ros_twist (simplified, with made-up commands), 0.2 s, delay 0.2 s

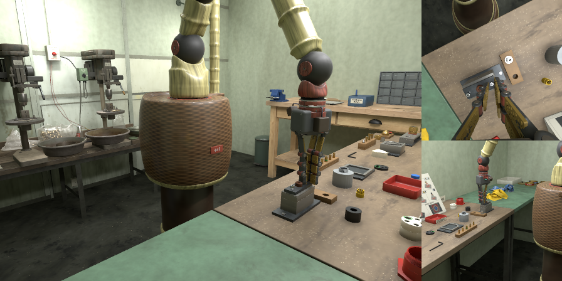R 597 -29 906, 1 0 -100, 32 95 0, 14. Base. Camera 963 -682 1174, -74 63 -23, 65 76 -1

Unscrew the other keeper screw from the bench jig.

twist: {linear: {x: -0.002, y: 0.001, z: 0.002}, angular: {x: 0.00, y: 0.00, z: -0.02}}
gripper: {position: 0.007}
cmd_vel: {linear: {x: 0.000, y: 0.000}, angular: {z: 0.00}}
